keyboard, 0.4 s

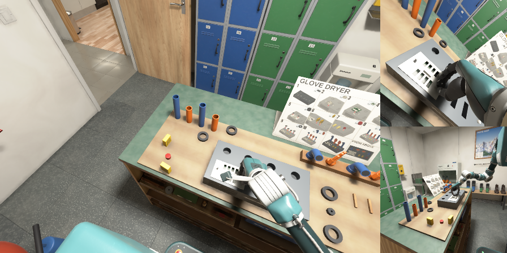R 199 628 250, 0 100 -1, 21 1 98, 18, tips 14 30 124, 24 62 125, 7 62 125, -10 41 57, -22 42 52. Base. Camera 732, 0 79 62, 100 0 0

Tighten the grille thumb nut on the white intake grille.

> e33 x13 thumb -3 -14 4 index 1 7 2 middle 1 8 3 ring 0 0 1 little 0 0 1
